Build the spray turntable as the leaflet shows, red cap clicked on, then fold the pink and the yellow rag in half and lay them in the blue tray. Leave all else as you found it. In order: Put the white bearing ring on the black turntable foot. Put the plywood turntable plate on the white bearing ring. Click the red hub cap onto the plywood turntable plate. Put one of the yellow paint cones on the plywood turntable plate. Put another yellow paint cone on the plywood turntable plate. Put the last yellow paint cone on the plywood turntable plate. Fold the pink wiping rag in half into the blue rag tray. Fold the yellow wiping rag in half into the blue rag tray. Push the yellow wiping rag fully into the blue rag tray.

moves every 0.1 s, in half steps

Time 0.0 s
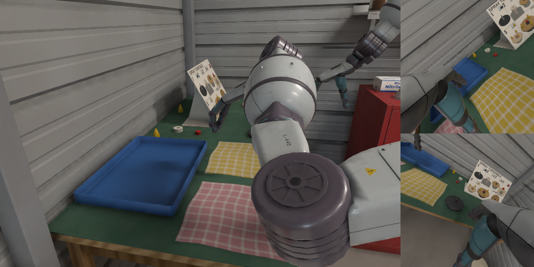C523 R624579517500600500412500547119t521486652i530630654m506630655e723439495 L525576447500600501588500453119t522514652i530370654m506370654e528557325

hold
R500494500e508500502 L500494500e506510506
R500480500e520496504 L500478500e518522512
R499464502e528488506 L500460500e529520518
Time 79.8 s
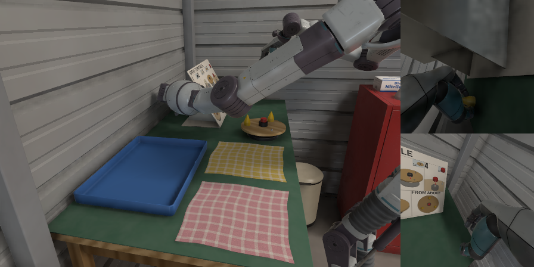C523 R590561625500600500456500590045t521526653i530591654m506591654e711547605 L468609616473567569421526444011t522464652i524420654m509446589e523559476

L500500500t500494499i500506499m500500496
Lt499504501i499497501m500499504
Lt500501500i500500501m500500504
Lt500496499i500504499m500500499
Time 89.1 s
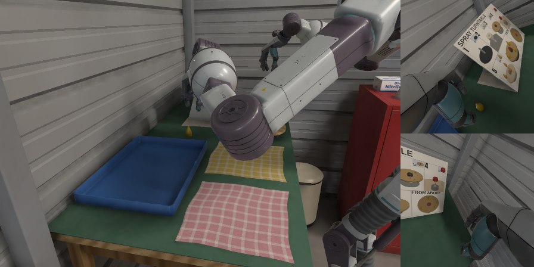C523 R590561625500600500456500590045t521526653i530591654m506591654e711547605 L488578526498600501560502420035t522480653i521404655m509445593e519554393

L500494500497484494500
L500496500499492497500
L500498500
hold
hold
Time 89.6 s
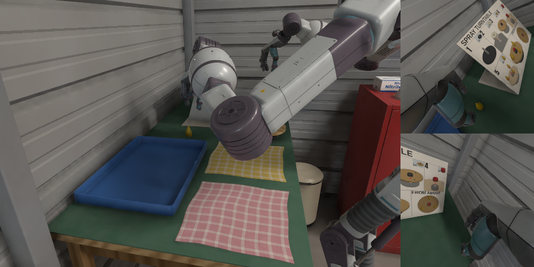C523 R590560625500600500456500590045t521526653i530591654m506591654e711547605 L488578526500600500564500423035t522480653i521404655m509445593e519556395

hold
B496501507
B490503519
B483504532
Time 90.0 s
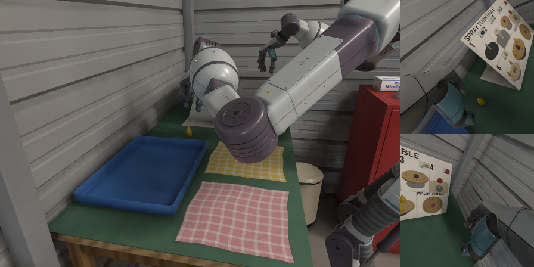C523 R585561621500600500452500588045t521526653i530591654m506591654e708547604 L487578518500600500566500425035t522480653i521404655m509445593e521556390

B476506544
B469507555
B464508564
B461508570
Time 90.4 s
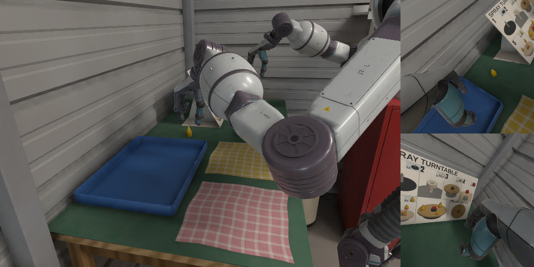C523 R568561598500600500440500580045t521526653i530591654m506591654e691547599 L486578481500600500576500436035t522480653i521404655m509445593e539556358

B459509574
B458509576
B458508576
B460508573
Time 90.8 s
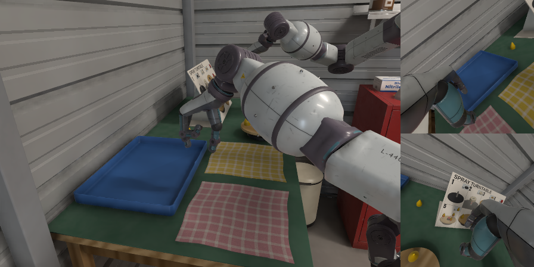C523 R549561558500600500424500565045t521526653i530591654m506591654e668547587 L494578426500600501589500454035t522480653i521404655m509445593e574556318

B464508567
B468507559
B473506549
B480505537
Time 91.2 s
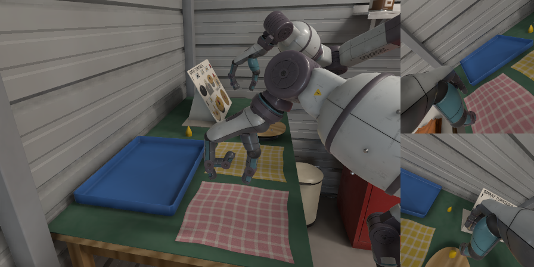C523 R540560521500600500413500549045t521526653i530591654m506591654e651547574 L512578381499600501596501472035t522480653i521404655m509445593e608556292

B487503524
B494501512
hold
hold
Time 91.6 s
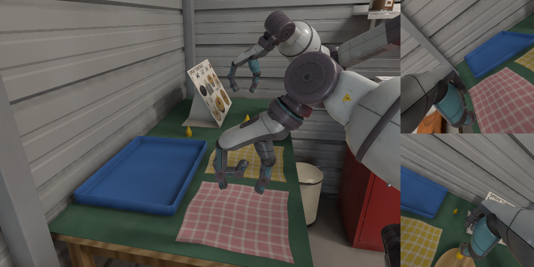C523 R539560515500600500411500546045t521526653i530591654m506591654e648547570 L516578374499600501597501475035t522480653i521404655m509445593e618556287

hold
hold
hold
hold
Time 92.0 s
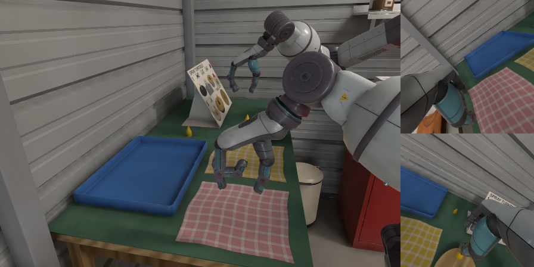C523 R539560515500600500411500546045t521526653i530591654m506591654e648547570 L515578374500600500597501475035t522480653i521404655m509445593e617556287

hold
hold
R479510505
R456520510
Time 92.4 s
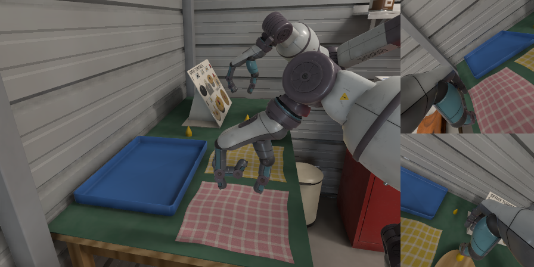C523 R536562516500600500411500546045t521526653i530591654m506591654e647547570 L515578374500600500597501475035t522480653i521404655m509445593e617556287

R430534516500498500500
R411542522500496500500
R402548521500494500500
R401548523501494503500e457502470
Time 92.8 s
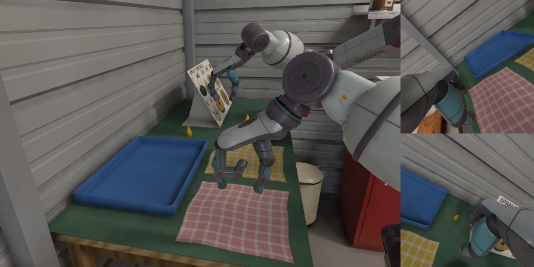C523 R520570520501600500410501544045t521526653i530591654m506591654e639549564 L515578374500600500597500475035t522480653i521404655m509445593e617556287

R402548524501494503500e455498469
R402546524501494503500e453498465
R403552522501494503500e451502460
R408558523e454504459
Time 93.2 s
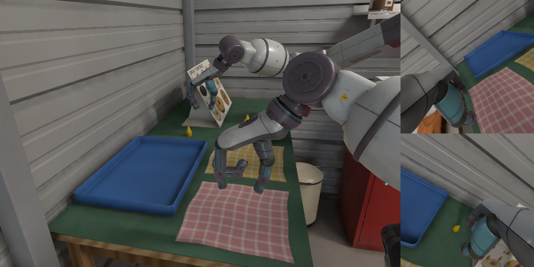C523 R496582526502600500408502539045t521526653i530591654m506591654e628548556 L515578374500600500597500475035t522480653i521404655m509445593e617555287

R419562519500496504500
R431560517
R449552513
R467538507
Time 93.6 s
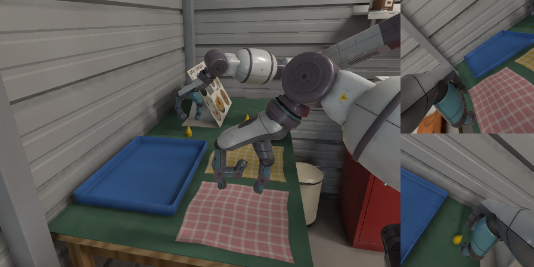C523 R483594529501600499407501538045t521526653i530591654m506591654e620549548 L515578374500600500597500475035t522480653i521404655m509445593e617556287

R483520502
hold
hold
hold
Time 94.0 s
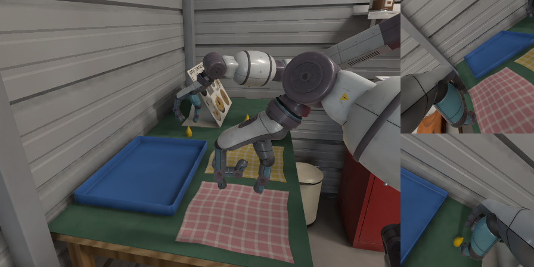C523 R482595529500600500407500538045t521526653i530591654m506591654e618550546 L515578374500600500597500475035t522480653i521404655m509445593e617556287

hold
hold
R497524501
R496548503
R499566502
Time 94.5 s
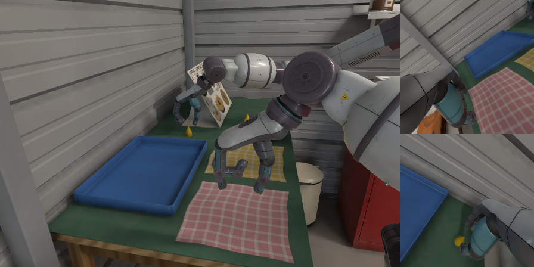C523 R481598529500600500407500538045t521526653i530591654m506591654e619551545 L515578374500600500597501475035t522480653i521404655m509445593e617556287

R500566500e504516489
R500554500e502512492
R499530502
R502514501
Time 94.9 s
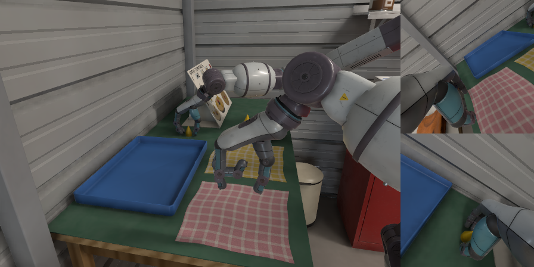C523 R481611529500600500407500538045t521526653i530591654m506591654e619554543 L515578374500600500597500475035t522480653i521404655m509445593e617556287

hold
hold
R500504500501500498500t500499501i500500501
hold
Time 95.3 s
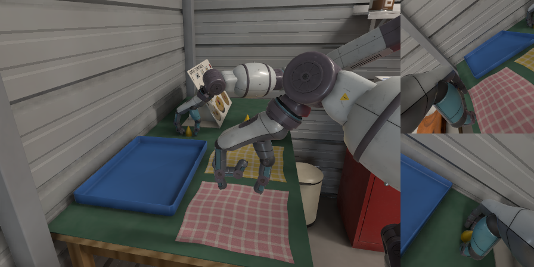C523 R481611529500600500407500538045t521525653i530590655m506591654e619554543 L515578374500600500597500475035t522480653i521404655m509445593e617556287

Rt500501500m500499500
Rt500505500i500497500m500495500
Rt500508500i500493500m500492500
Rt500510500i500490500m500490500
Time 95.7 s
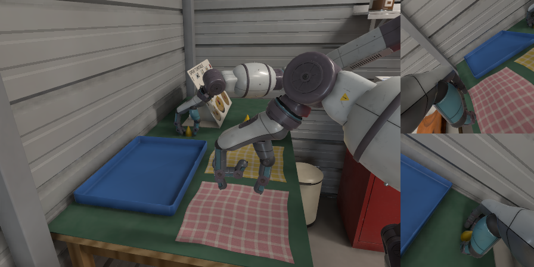C523 R481611529499600500407499538035t521531653i530589655m506585654e619554543 L515578374500600500597500475035t522480653i521404655m509445593e617556287

Rt500511500i500487499m500489500
Rt501500500i500494499m499500500
Rt501505498i500493498m500499499
Rt501509498i500492498m500498499
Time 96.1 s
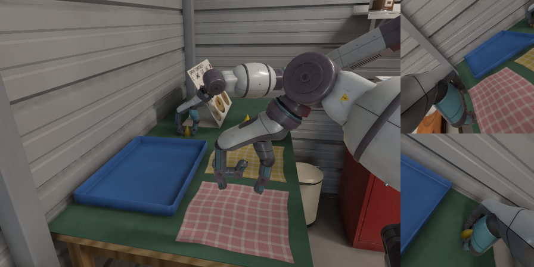C523 R481611529499600500407499538022t522538652i530582655m506580654e619554543 L515578374500600500597500475035t522480653i521404655m509445593e617556287

Rt501512497i500490498m501495499
Ri500490497
Ri500489497m500496499
hold
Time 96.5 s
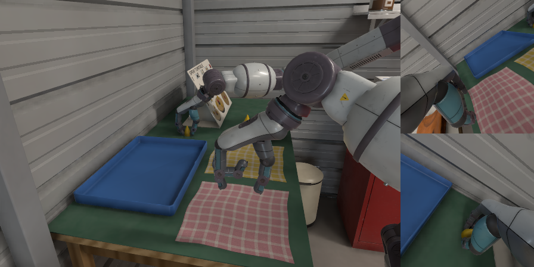C523 R481611530499600500407499538019t522540652i530581654m506578654e619554543 L515578374500600500597500475035t522480653i521404655m509445593e617556287

hold
R503482499
R503456499
R508422498500492500500
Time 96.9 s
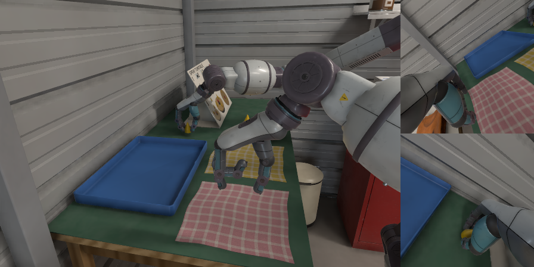C523 R481607529500600500407500538019t522539653i530580654m506577654e619553544 L515578374500600500597500475035t522480653i521404655m509445593e617556287

R525410496500482500500t501507499i499494499m500499500
R558428490498476499500e544482558
R586458488499472497500t501509497i500493498e567494569
R603484483499468497500t501510497i500492498m501498499e582502567
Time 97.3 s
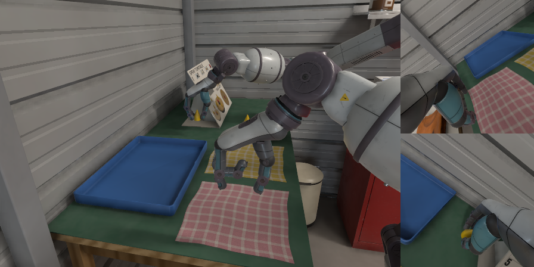C523 R495592527499600501402499520020t522539653i530580655m505577654e628550555 L515578374500600500597500475035t522480653i521404655m509445593e617556287

R606496481496468498500t501511497i500491498e586502563
R608498482496468498500m500497499
R610500483497468496500
R608500482497468496500
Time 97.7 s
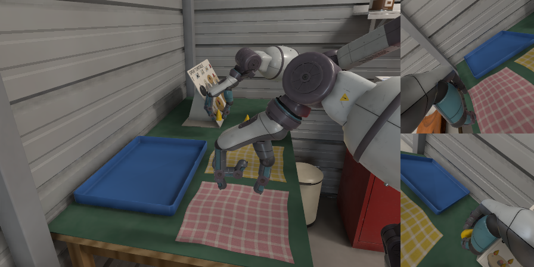C523 R518591523499600501400499496019t521539653i530580655m506577654e647550568 L515578374500600500597501475035t522480653i521404655m509445593e618556287

R608500482497468496500
R608500482497468496500
R608498482499468497500e579468548
R608500482499468497500e578462545
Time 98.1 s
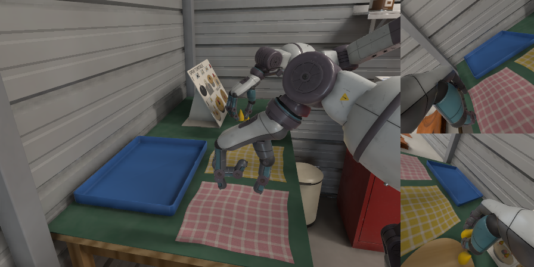C523 R538590519499600501403500476019t521539653i530580655m505577654e665546578 L515578374500600500597501475035t522480653i521404655m509445593e617556287

R608506482497472496500e579464539
R600510484496482498500e576468532
R590516485e569474524
R570518488e553480515
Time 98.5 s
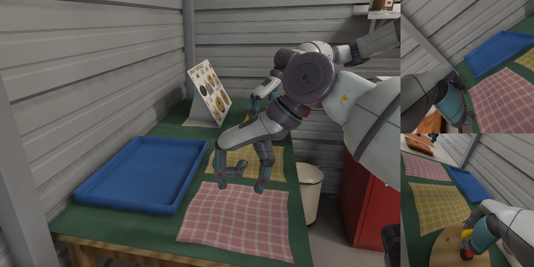C523 R561593515499600501407500463019t521539653i530580655m506577654e681539584 L515578374500600500597501475035t522480653i521404655m509445593e617556287

R548514492
R525512496
R508504498t502508498i499494498m500498499
hold
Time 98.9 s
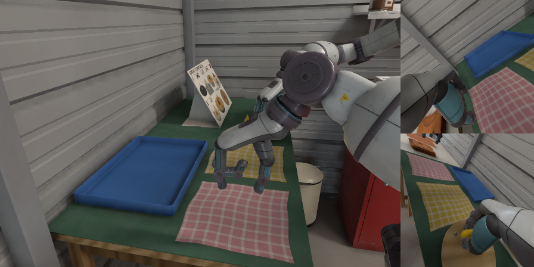C523 R566594514500600500407500463019t521539653i530580655m505577654e686537586 L515578374500600500597500475035t522480653i521404655m509445593e617556287

hold
hold
hold
hold
R501500503
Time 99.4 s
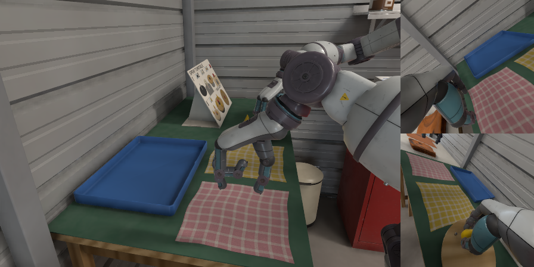C523 R566594514500600500407500463019t522539653i530580655m505577654e686537586 L515578374500600500597500475035t522480653i521404655m509445593e617555287

hold
hold
hold
R508502481
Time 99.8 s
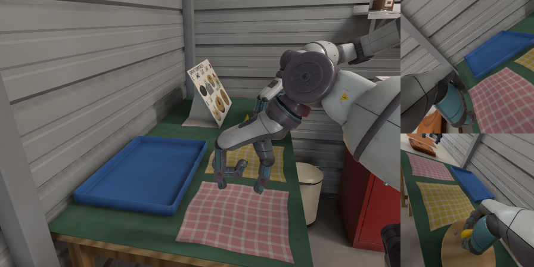C523 R566594514500600500407500463019t522539653i530580655m505577654e687537586 L515578374500600500597500475035t522480653i521404655m509445593e617556287

R514502466
R513506468t500508498
R508508481
R502512492
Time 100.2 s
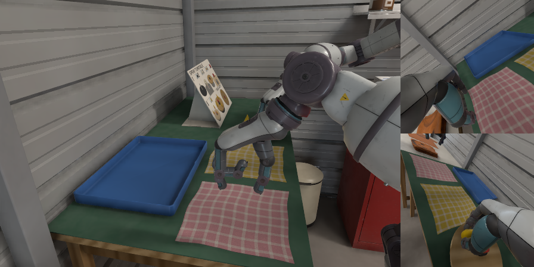C523 R568596508500600500407500463019t522539653i530580655m505577654e686539585 L515578374500600500597500475035t522480653i521404655m509445593e617556287

R501512498
R500514500
R500514500
R500512500
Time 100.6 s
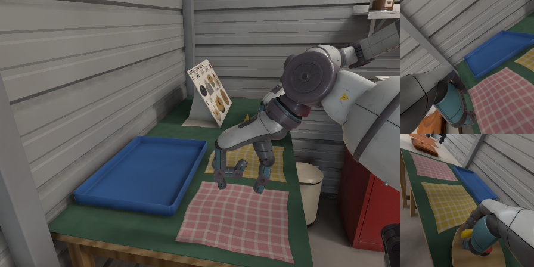C523 R568599508500600500407500463020t522539653i530580655m505577654e686540584 L515578374500600500597500475035t522480653i521404655m509445593e617556287

R500510500
hold
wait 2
Rt500504499i500497499m500499500
Rt501500500i500499500m500499500
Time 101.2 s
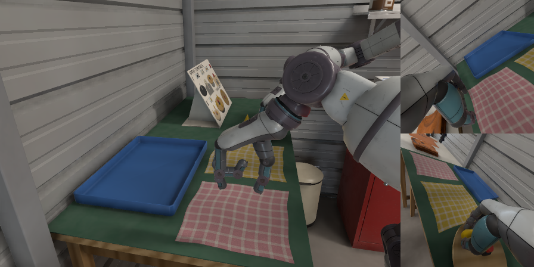C523 R568600508500600500407500463020t522538653i530580655m505577654e686541584 L515578374500600500597500475035t522480653i521404655m509445593e617556287

Rt500499500i500501500m500501500
hold
Rt500499500i500501500m500502500
Ri500502500m500502500
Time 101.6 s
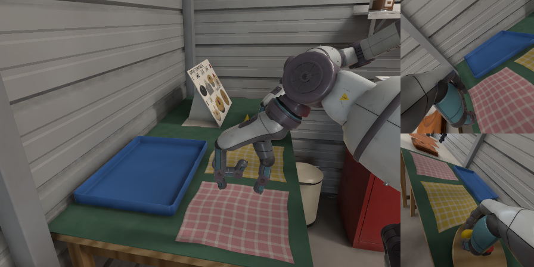C523 R568600508500600500407500463023t522536653i530581655m505578654e686541584 L515578374500600500597500475035t522480653i521404655m509445593e617556287

Rt500495500i500506500m500505500
Rt500493500i500508500m500507500
Ri500508500
Rm500504500
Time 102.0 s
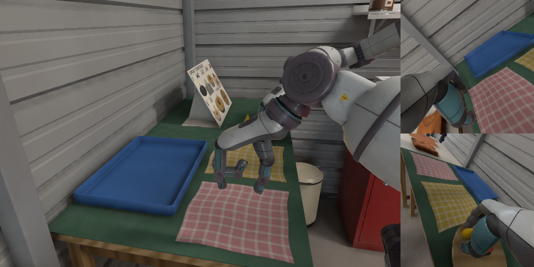C523 R568600508500600500407500463036t522530653i530589655m505585654e686541584 L515578374500600500597500475035t522480653i521404655m509445593e617556287

hold
hold
Ri500499500
hold
hold
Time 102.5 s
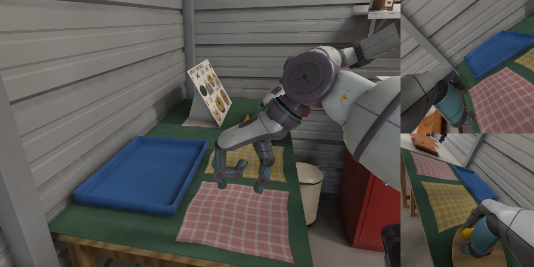C523 R568600508500600500407500463039t522529653i530590654m505587654e686541584 L515578374500600500597500475035t522480653i521404655m509445593e617556287

Ri500499500
R500492500i500499500
R500474500i500498500
R500448500i500498500
R500424500i500498500
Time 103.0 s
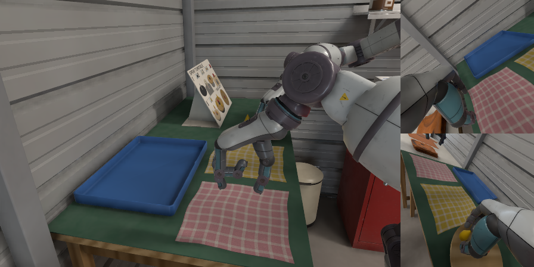C523 R568594508500600500407500463038t522529653i530588654m505587654e686539585 L515578374500600500597500475035t522480653i521404655m509445593e617556287

R500420500
R500438500
R498462499
hold
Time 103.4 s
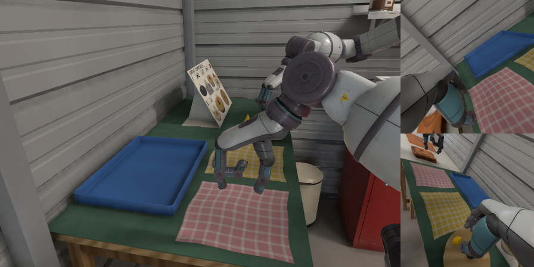C523 R568581508500600500407500463037t522529653i530587654m505587654e684534587 L515578374500600500597500475035t522480653i521404655m509445593e617555287

R500498500
hold
hold
Rt500499501i500501501
Rt500491502i499511503m501490494
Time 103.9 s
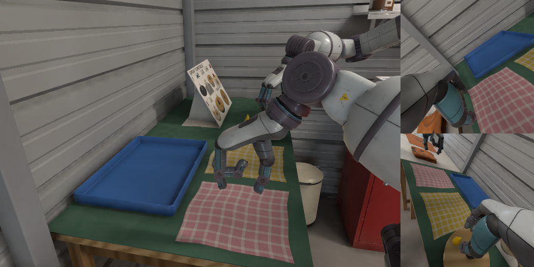C523 R568580508500600500407500463038t521529653i530587655m505587654e684534587 L515578374500600500597500475035t522480653i521404655m509445593e617556287

Rt500476502i496522502m502474476
Rt500467500i493534499m503469453
Rt500468497i493530496m502480454
Rt500480496m501494471
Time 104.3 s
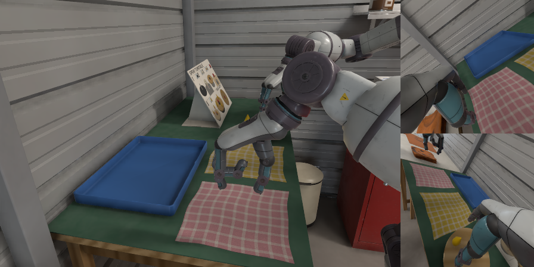C523 R568580508500600500407500463073t521495654i523623655m508554608e684534587 L515578374500600500597500475035t522480653i521404655m509445593e617556287

Rm500499489
Ri500502499m500500494
Rm500501495
R498500499t500506502i500493502
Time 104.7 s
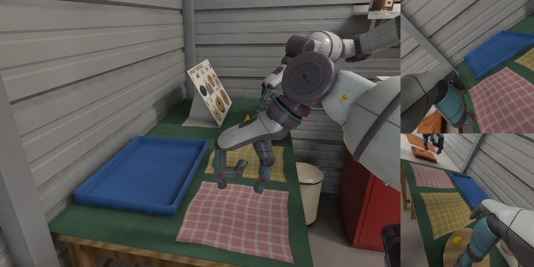C523 R568580508500600500407500463085t521486652i522629653m508554594e684534587 L515578374500600500597500475035t522480653i521404655m509445593e617556287

R489500483500504500500t500510502i500489502 L498504499
R476502464500508500500t500513501i500487501 L498510499
R460506439500514500500t500511500i500489500e431552464 L496516498
R447506421500518500500t500509500i500491500e409564450 L493520496
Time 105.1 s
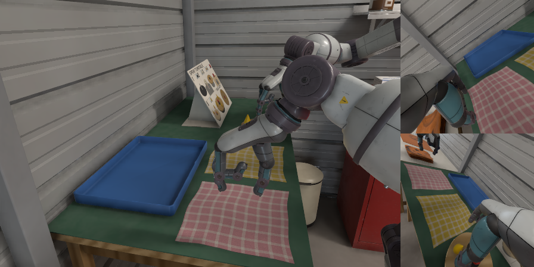C523 R564581501500600500405500469064t521500654i522614655m508554593e676541583 L515579374500600500597500475035t522480653i521404655m509445593e618556287

R442506411500520500500t500509500i500491500e399570435 L493522496500502500500
R441506408502520501500t500510500i500490500e398566428 L495522497
R442504409502520501500t500510500i500489500 L495520497
R444506410502520501500t500509500i500495500 L495522497
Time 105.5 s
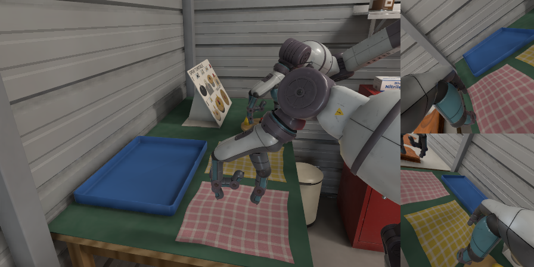C523 R551582483501600499401501483046t521512654i522601655m508554593e655555568 L514584373500600500597500475035t522480653i521404655m509445593e619557288

R445508408502520501500t500508500i500495500 L495520497
R445512408502520501500t500503500i500493500m500500499 L495522497
R449516406502520501500t500498500i500499500m500500501 L495522497500502500500
R452520405501520503500t500500499i499500500m500500501e427530408 L495522497
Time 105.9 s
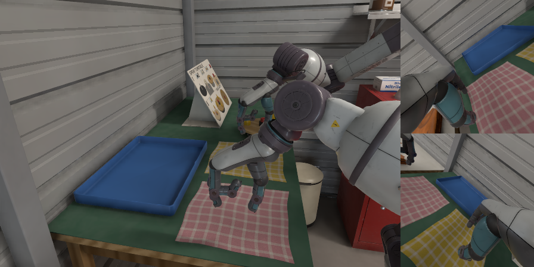C523 R539585463501600500400501498037t521517654i522595655m508554592e636564549 L512589373500600500597500474035t522480653i521404655m509445593e619559288

R456524405501520503500t500502500i500501500 L495520497
R461526405501520503500t500503500 L495520497
R466530404502520501500 L493520496
R468534405502518501500e453520402 L493520496
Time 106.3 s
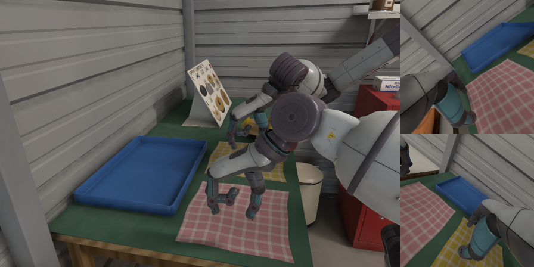C523 R530590443501600499401501513036t521519653i522596655m508554593e623570528 L511593372500600500597500474035t522480653i521404655m509445593e620560289

R472536409501518503500e463516409 L495518497
R479536418501518503500e472516414 L496518498500502500500
R485532435502514501500e481514430 L498516499
R491522454501510503500e487508452 L498510499
